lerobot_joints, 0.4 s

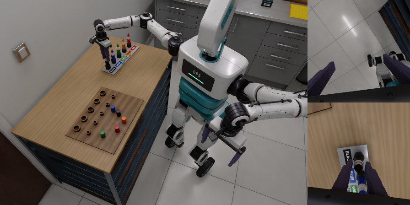R joints 83 101 -81 78 -89 93 154, 279 -680 104, -1 1 -100, 6 -100 -1, 33. L joints -17 130 36 102 130 -93 32, 388 327 308, 0 0 -100, 0 -100 0, 128. Torso joints 379. Base. Camera 865 448 1129, -43 -46 -78, -74 67 1
{"right_j1.pos": 82.7, "right_j2.pos": 100.6, "right_j3.pos": -81.0, "right_j4.pos": 78.2, "right_j5.pos": -89.1, "right_j6.pos": 93.1, "right_j7.pos": 154.0, "right_grip.pos": 26, "left_j1.pos": -17.2, "left_j2.pos": 129.6, "left_j3.pos": 36.1, "left_j4.pos": 102.3, "left_j5.pos": 129.6, "left_j6.pos": -93.5, "left_j7.pos": 32.1, "left_grip.pos": 100, "t1.pos": 379.2, "forward.pos": 0.0, "left.pos": 0.0, "turn_left.pos": 0.0}

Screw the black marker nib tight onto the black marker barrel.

{"right_j1.pos": 85.9, "right_j2.pos": 100.8, "right_j3.pos": -83.7, "right_j4.pos": 79.3, "right_j5.pos": -90.4, "right_j6.pos": 93.1, "right_j7.pos": 103.3, "right_grip.pos": 26, "left_j1.pos": -17.5, "left_j2.pos": 129.3, "left_j3.pos": 36.4, "left_j4.pos": 102.5, "left_j5.pos": 129.3, "left_j6.pos": -93.4, "left_j7.pos": 32.4, "left_grip.pos": 100, "t1.pos": 380.7, "forward.pos": 0.0, "left.pos": 0.0, "turn_left.pos": 0.0}
